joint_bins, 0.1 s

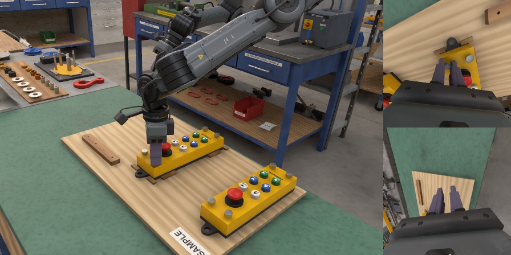R joints -14 29 -13 117 -21 -63 -63, 432 -250 159, 54 0 -84, -78 -38 -49, 18. L joints 54 -1 -36 16 -50 -53 -134, 602 138 72, 0 0 -100, -35 -94 0, 16. Torso joints 651. Base. Camera 911 820 565, -46 -75 -47, -87 50 5

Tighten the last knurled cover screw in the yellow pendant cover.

128 128 128 128 128 128 128 50 128 128 128 128 128 128 127 1 128 128 128 128
